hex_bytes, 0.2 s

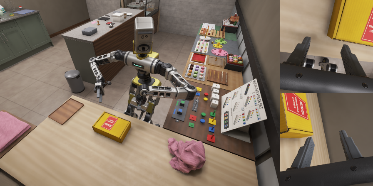R -306 762 736, 14 12 -98, -6 -99 -13, 50. L -27 766 584, -26 95 -17, -90 -17 40, 60. Base. Camera 1780, 0 69 72, 100 0 0

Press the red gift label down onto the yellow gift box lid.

done
